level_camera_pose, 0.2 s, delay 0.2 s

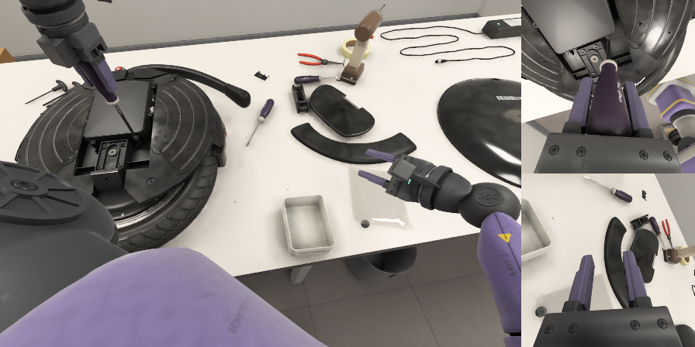R 202 397 279, -58 43 69, 29 -68 67, 30. L -268 282 368, 0 100 1, 94 0 -35, 32. Camera 570, 0 84 55, 100 0 0
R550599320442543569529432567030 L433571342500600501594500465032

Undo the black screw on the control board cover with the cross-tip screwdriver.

L433571342500600500537500407001
